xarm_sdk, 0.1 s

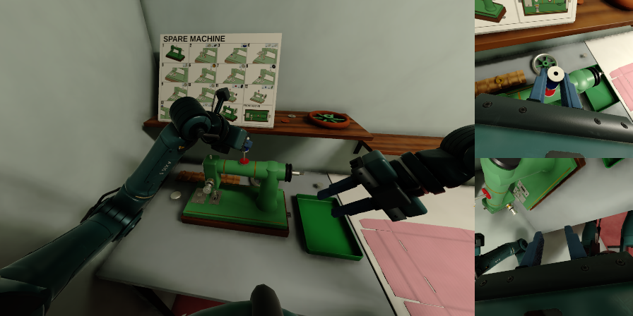R 361 -152 1077, 12 63 -77, -37 -69 -63, 37. L 525 50 1116, 69 -41 -59, -51 -86 0, 22. Base. Head 8 35. Camera 116 12 1347, 81 12 -57, 14 -99 0
right.set_servo_cartesian([360.8, -151.8, 1077.4, -140.7, 8.4, -21.3])
right.set_gripper_position(283)
left.set_servo_cartesian([525.1, 50.5, 1116.1, 179.7, -53.8, -30.3])
left.set_gripper_position(173)
base.move(0.0, 0.0, 0.0)
head.move(8.1, 35.0)

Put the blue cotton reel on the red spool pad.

right.set_servo_cartesian([361.1, -151.9, 1077.4, -140.7, 8.4, -21.3])
left.set_servo_cartesian([525.3, 49.5, 1110.1, 179.7, -53.9, -30.3])
left.set_gripper_position(120)
base.move(-0.1, -0.3, 0.0)
head.move(8.2, 34.9)
